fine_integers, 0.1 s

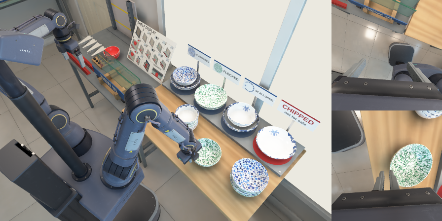R 306 -383 98, 18 -4 -98, 95 -26 18, 12. L 329 308 383, 0 0 -100, 0 -100 0, 110. Base. Camera -150 -604 1084, 50 38 -78, 56 -83 -5
30607,-38274,9795,23777,18177,1739,1250,32917,30783,38293,31406,3,-20,11000,0,0,0

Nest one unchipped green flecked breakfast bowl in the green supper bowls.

31851,-39414,7867,23770,18183,1751,1250,32967,30742,38287,31411,2,-16,11000,4,5,5
